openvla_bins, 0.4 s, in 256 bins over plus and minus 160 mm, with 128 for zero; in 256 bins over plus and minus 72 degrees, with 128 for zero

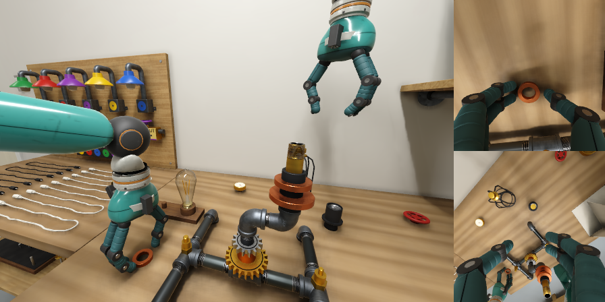R 215 -90 346, -1 96 27, 59 22 -78, 51, tips 0 -35 146, 12 34 147, -12 34 147. L -174 204 349, -2 97 24, 51 -20 84, 44, tips 0 32 146, 12 -29 146, -12 -29 146. Base. Head -4 16. Camera 311, 0 -96 -28

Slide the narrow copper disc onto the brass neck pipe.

128 128 128 128 128 128 104 128 128 128 128 128 128 128 128 128 128 101 120 128 128 128 87 128 127 128 128 128 128 128 128 128 128 128 128 128 128
